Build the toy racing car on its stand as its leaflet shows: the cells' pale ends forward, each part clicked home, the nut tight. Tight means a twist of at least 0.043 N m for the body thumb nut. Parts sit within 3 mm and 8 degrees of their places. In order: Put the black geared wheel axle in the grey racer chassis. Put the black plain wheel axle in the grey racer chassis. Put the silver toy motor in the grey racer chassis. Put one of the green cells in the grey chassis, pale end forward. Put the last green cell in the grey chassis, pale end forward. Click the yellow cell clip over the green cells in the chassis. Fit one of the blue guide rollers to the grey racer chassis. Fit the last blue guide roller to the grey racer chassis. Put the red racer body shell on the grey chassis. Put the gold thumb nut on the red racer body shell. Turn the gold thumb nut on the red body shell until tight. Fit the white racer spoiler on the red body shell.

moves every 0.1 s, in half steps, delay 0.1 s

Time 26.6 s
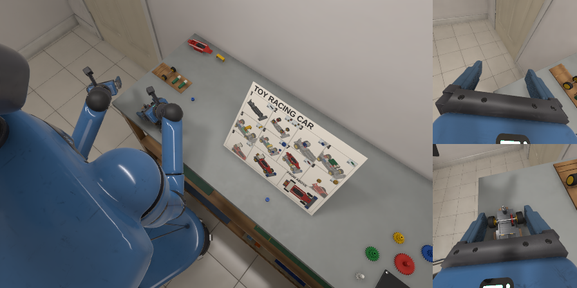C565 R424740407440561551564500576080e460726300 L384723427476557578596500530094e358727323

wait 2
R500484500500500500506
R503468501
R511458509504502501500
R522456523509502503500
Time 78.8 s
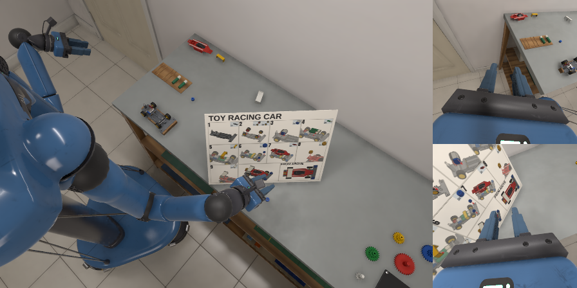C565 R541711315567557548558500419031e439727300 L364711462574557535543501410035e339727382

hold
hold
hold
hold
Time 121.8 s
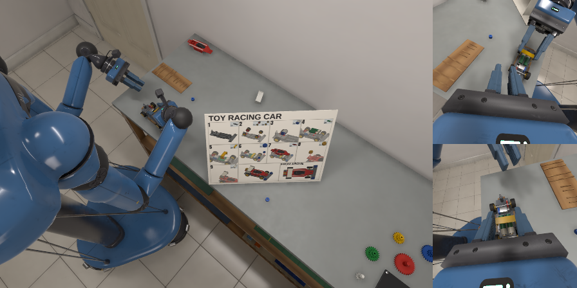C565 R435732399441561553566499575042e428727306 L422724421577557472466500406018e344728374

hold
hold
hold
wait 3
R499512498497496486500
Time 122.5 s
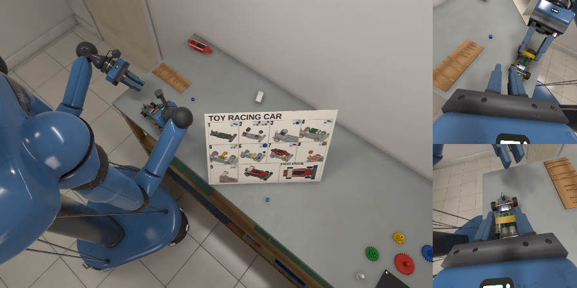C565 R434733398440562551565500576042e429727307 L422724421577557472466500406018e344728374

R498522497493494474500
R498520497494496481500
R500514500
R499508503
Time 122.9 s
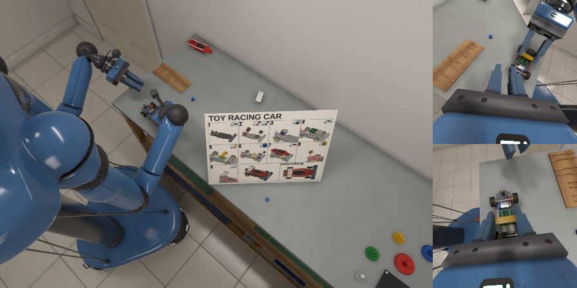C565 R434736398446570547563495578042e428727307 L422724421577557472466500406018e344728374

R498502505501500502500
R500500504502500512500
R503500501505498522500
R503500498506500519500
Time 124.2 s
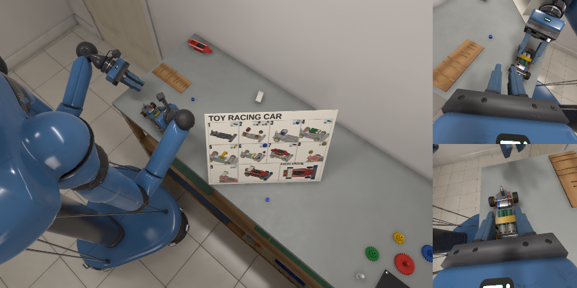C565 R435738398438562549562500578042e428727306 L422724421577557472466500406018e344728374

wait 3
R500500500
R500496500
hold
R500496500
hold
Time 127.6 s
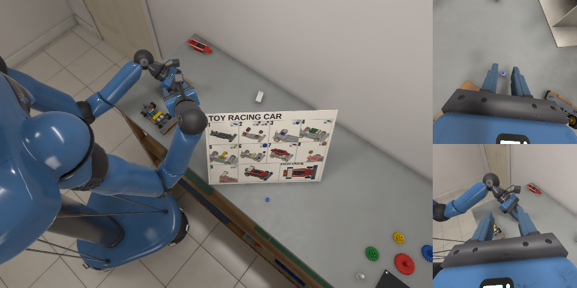C565 R466679387466544583591491541050e452722318 L471736421571568481474500404030e368722389

R587456452508520502500
R589466446506520503500
R591480441504520503500
R592492440503520501500
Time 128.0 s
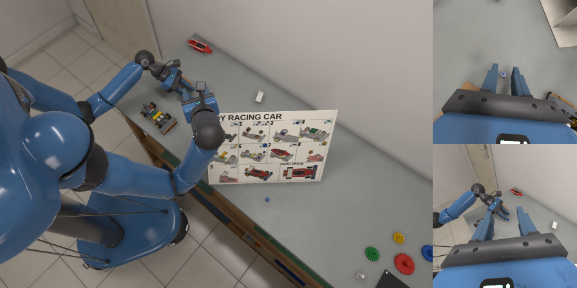C565 R485669376479539590596492526050e464718314 L472737421571568481474500403030e368722389

R591508438501518502500
R590520439501518502500
R586534441501516502500
R582546441498514501500
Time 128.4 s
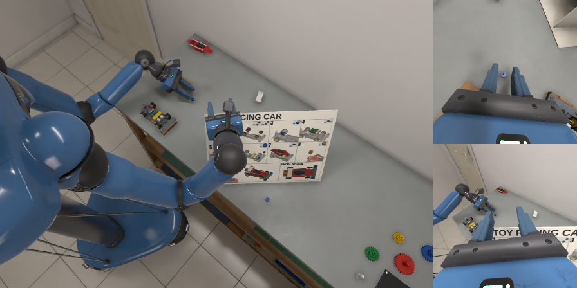C565 R505669362491537592599493513050e469716305 L472737421571568481474500403030e368722389

R576556444496514500500
R574564448494514501500
R570572450494512501500
R566576450494510501500
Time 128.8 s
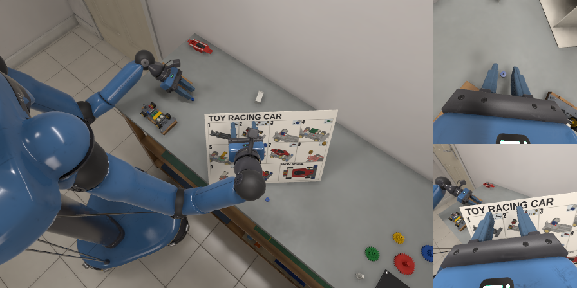C565 R522681349500539592600494503050e468717299 L472737421571568481474500403030e368722389

R563578449492510502500
R561578450489508501500
R560578448488506502500
R560578448486506503500
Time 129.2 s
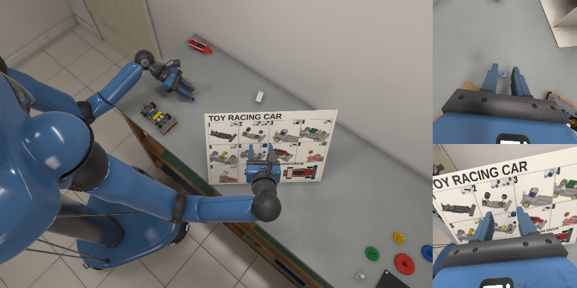C565 R535695339505543590600496497050e468717296 L472737421571568481474500403030e368722389

R560578446486506503500
R557576446487506505500
R547566453489504504500
R537552464488502502500
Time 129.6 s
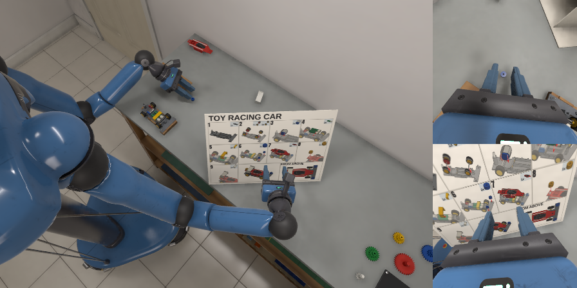C565 R549714326507552585600499493050e472714292 L472737421571568481474500403030e368722389

R524534477
R514518488494502501500
R505510493
R503504496
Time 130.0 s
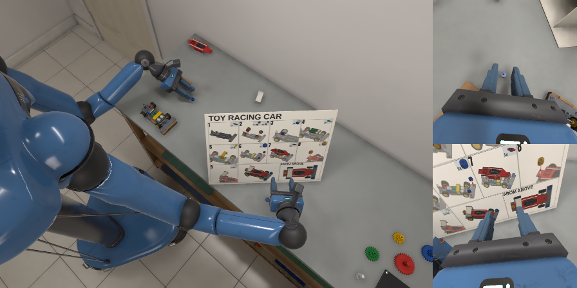C565 R555723320507557582600500492050e476711290 L472737421571568481474500403030e368722389

hold
hold
hold
L510516497
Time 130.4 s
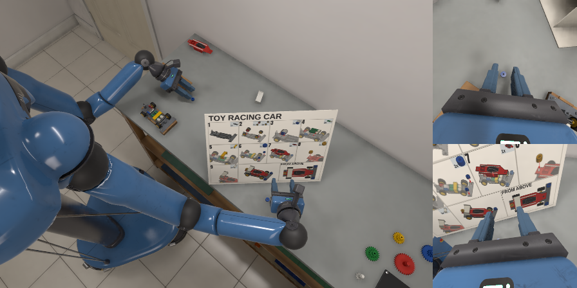C565 R555723320507557582600500491050e476711290 L472737421571568481474500403030e368722389

L518530495
L513528495
L503520498
L499514498
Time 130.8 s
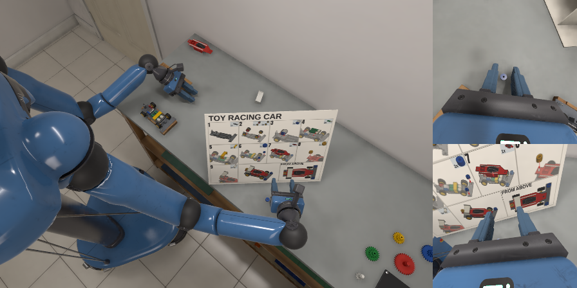C565 R555723320507557582600500491050e476711290 L474742421571568481474500403030e369722389

L498508501
L500504500
L500502500
hold
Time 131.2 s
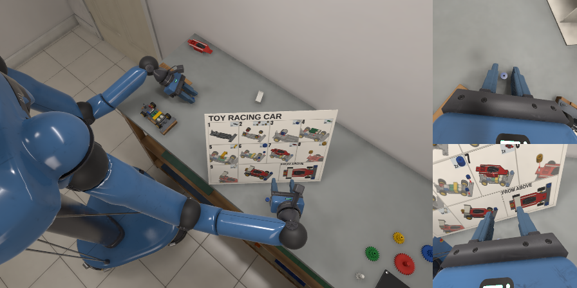C565 R555723320507557582600500491050e476711290 L474744420571568481474500404030e368722388

hold
hold
L500500500498500501470
hold
hold
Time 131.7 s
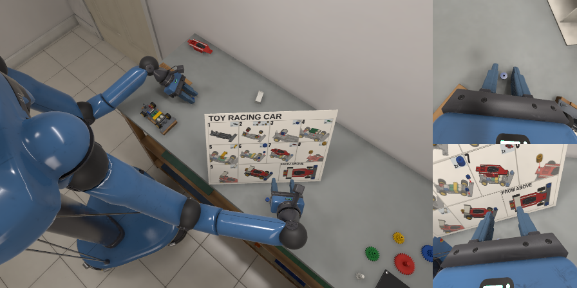C565 R555723320507557582600500491050e476711290 L474744420571568480474499403030e368722388

hold
hold
hold
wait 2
L500488500
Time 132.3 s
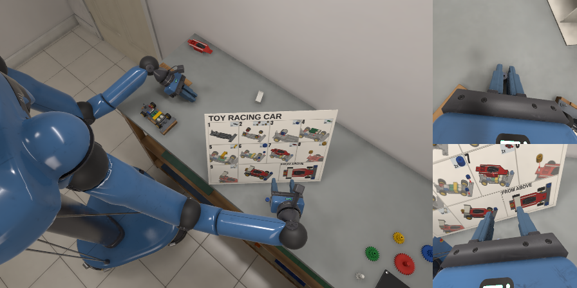C565 R555723320507557582600500491050e476711290 L474744420571568480474499403014e368722388

L496474497
L487468484501508497500
L475466463500516496500
L461462442497522495500
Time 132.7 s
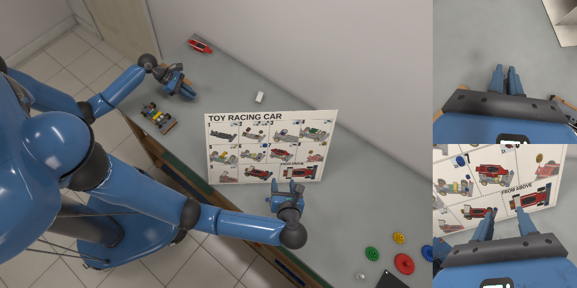C565 R555723320507557582600500491050e476711290 L474740420571568480473500404014e368722388

L449460425498526497500
L445472418499530498500
L448486419501532502500
L460502435500530504500
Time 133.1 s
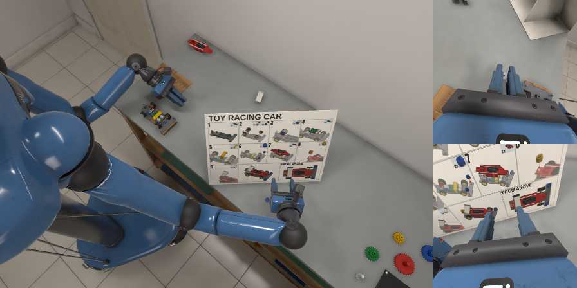C565 R555723320507557582600500491050e476711290 L463732404568565466455501411014e362725384

L473512455500524504500
L483514473502516503500
L490510485501510502500
L494504494
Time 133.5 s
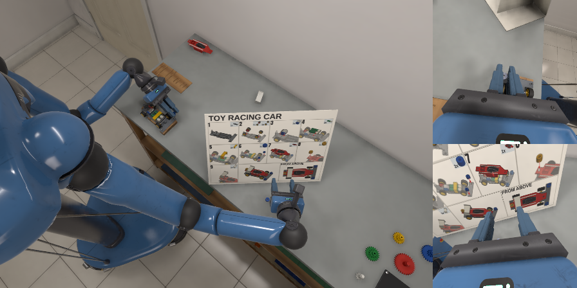C565 R555723320507557582600500491050e476711290 L456733394559568456440500420014e359726381

L498502497501502502500
hold
L500500500
hold
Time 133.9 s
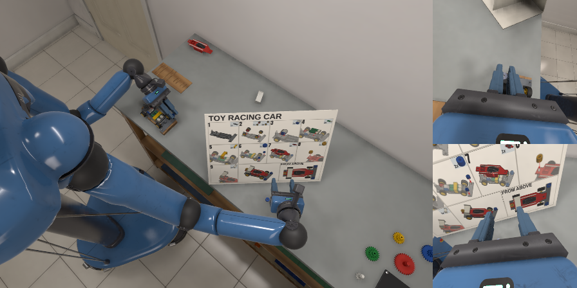C565 R555723320507557582600500491050e476711290 L456734393557568455438500422014e359726381

hold
hold
L500508500
L497514499
L497514499
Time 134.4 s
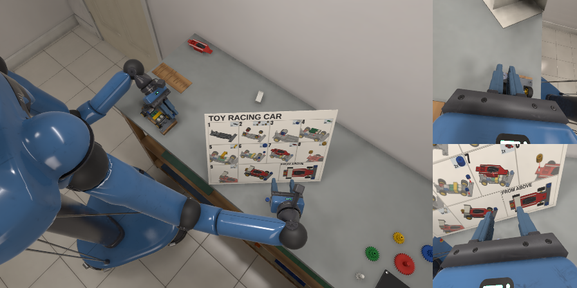C565 R555723320507557582600500491050e476711290 L456735393557568455438500422014e359726381

L500510500
L500508500
L500508500
hold
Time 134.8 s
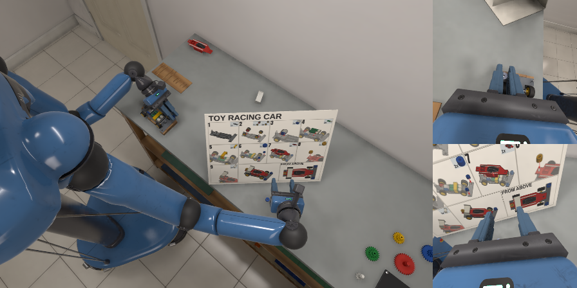C565 R555723320507557582600500491050e476711290 L455738393557568455438500422014e358726380

hold
hold
L499502498
L499506498
L500508500
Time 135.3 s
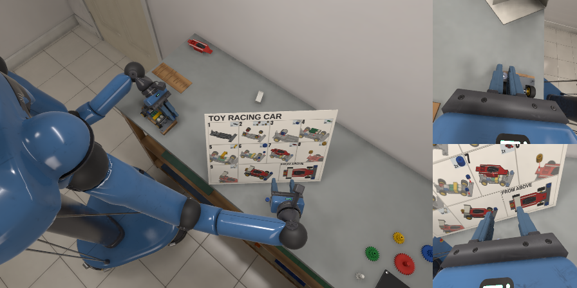C565 R555723320507557582600500491050e476711290 L455738393557568455438500422014e358726380

L500508500
L498506501
hold
L500506500
hold
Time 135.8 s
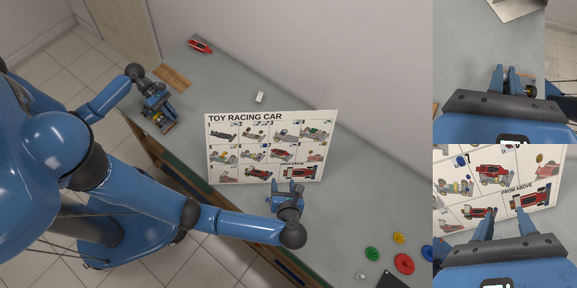C565 R555723320507557582600500491050e476711290 L455739393558568455438500422014e357726380

hold
L500500500
L500496500
L500494500
hold
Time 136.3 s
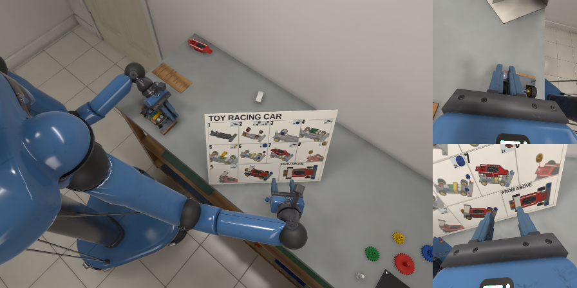C565 R555724320507557582600500491050e476711290 L455739393557568455438500422014e357726380

hold
hold
hold
L498502501500502500514
L498504501500502500508
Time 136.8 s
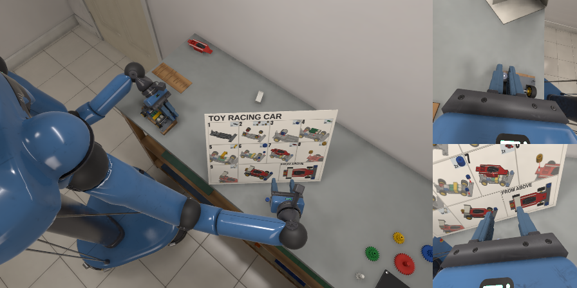C565 R555723320507557582600500491050e476711290 L455739393557568455438500422014e358726380

hold
hold
hold
L500500500
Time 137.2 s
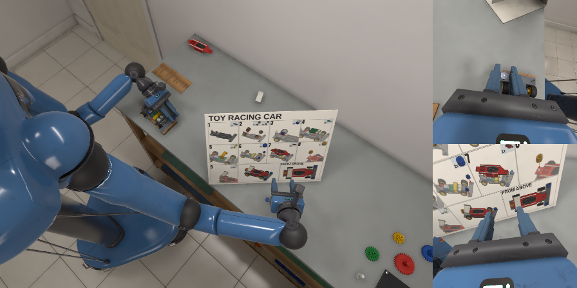C565 R555723320507557582600500491050e476711290 L455739393557568454437500422022e358726380

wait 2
R500494500500504500500 L500484500
R503490501500510500500 L498468501499498498500
R503484501500514500500 L489464509498490497500
R503478498500520500500 L478468522498482497500
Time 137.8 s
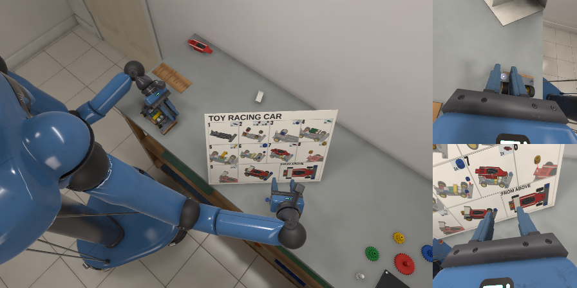C565 R556722320510557581599500488050e475712290 L455736393557568454438500422022e358726381

R503474498500524500500 L456468540497476495500
R504472500500528500500 L437468555497472495500
R504470500502530499500 L426472564497470495500
R506470499502528499500 L421478564498472497500
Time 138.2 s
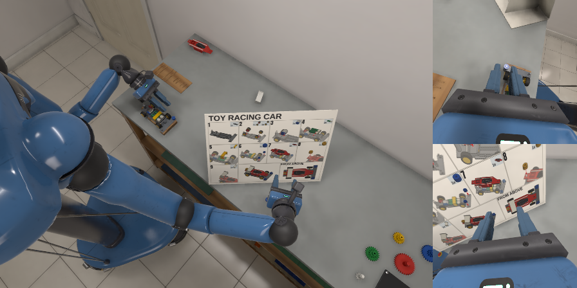C565 R557717320524558578596500471050e471715291 L446729401567565464452501412022e351727378

R506474499500524500500 L420480562498472497500
R504480500500518500500 L421482564498472497500
R502488499500512500500 L420484562499474498500
R502494499500508500500 L419484563501474497500
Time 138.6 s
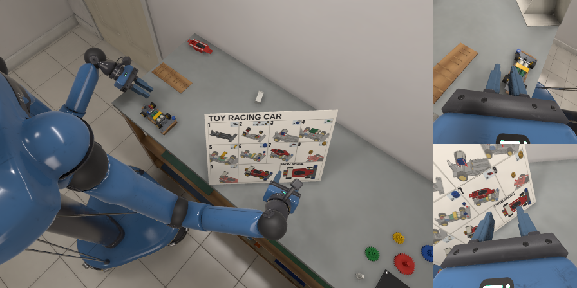C565 R558712319538557573589500454050e467717293 L429724415575562478472500404022e344728372

R501496502 L419482563501474497500
L419482563500472500500
R500500500 L416484563500472500500
L416486563499472498500
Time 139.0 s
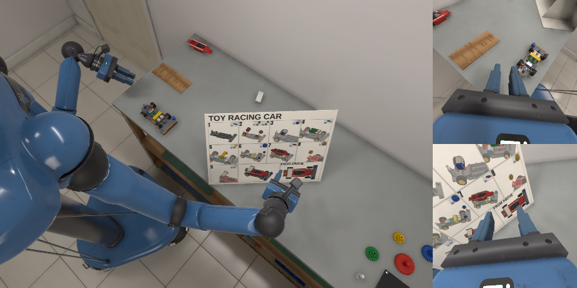C565 R558711320541557571587500450050e467717293 L411720429579561494492500400022e342728369

L416484563501472497500
L414484564502472499500
L413484562500474500500
L413484562499474498500
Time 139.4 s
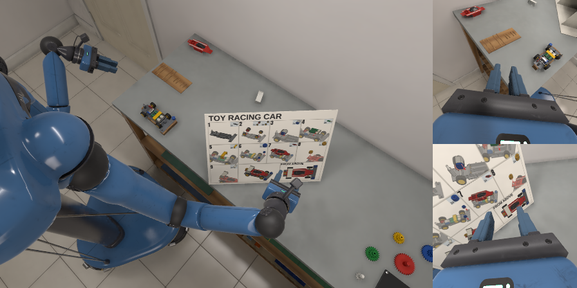C565 R558711319540557571587500451050e467717293 L395717441580559509511500401022e343728371

L413484562501472497500
L415484561502472499500
L425486551500478500500
L442490539500482500500
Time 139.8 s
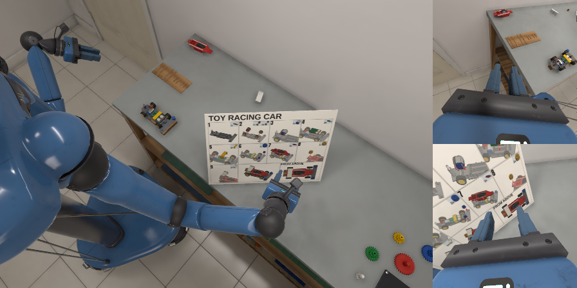C565 R558711319540557571587500451050e467717293 L373713456577558527533500406022e341727378

L461492529502488499500
L477496517500492500500
L489498509500496500500
L495498503
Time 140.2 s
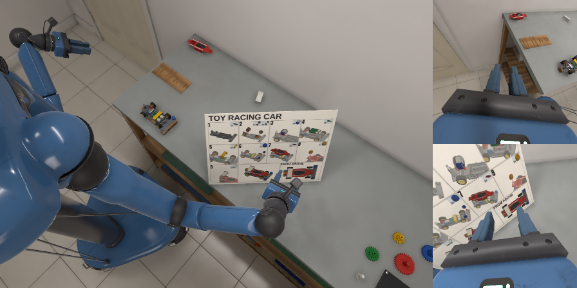C565 R558711320540557571587500451050e467717293 L364711462575557534541500409022e339727382

hold
hold
hold
B500497499
B501490495
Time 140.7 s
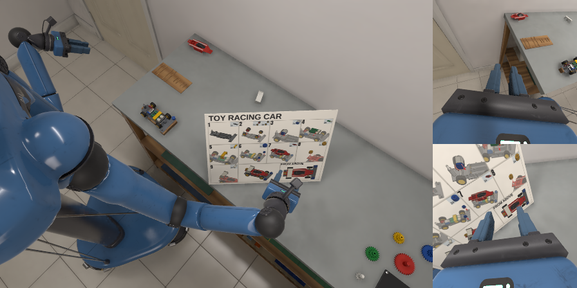C565 R558711319540557571587500451050e467717293 L363711462574557535543500409022e339727382

B501479489
B502468484
B502458479
B502451476
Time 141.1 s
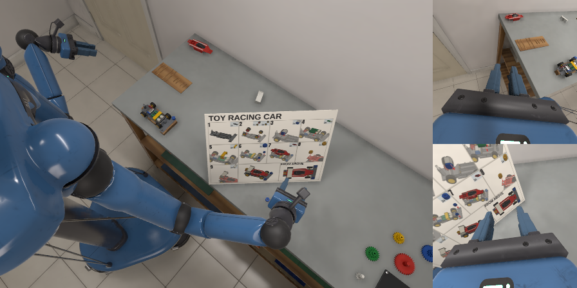C565 R562710312542557570586499449050e473717285 L371711460575557533540499408022e348727378

B502447473
B502444472
B502444471
B502446473
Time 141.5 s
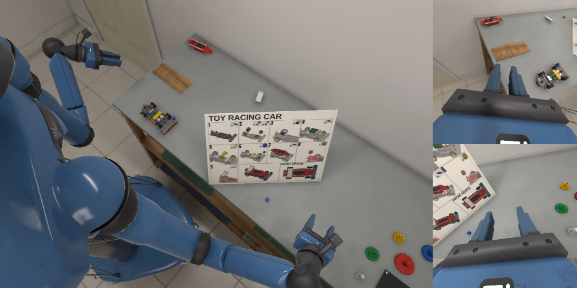C565 R581711279548557566581500441050e487717263 L403711443578557526532500405022e370727366

B503451475
B502457478
B502465482
B501475487
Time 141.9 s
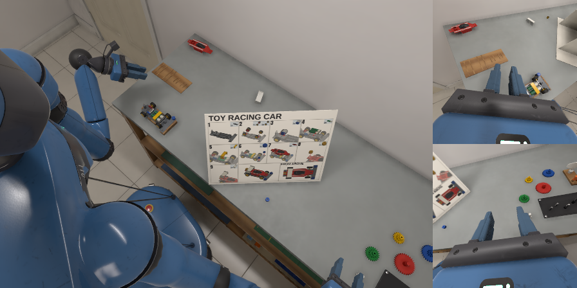C565 R594711252552557563577500436050e500717241 L428711428579557521526500403022e391727352

B501486493
hold
hold
hold
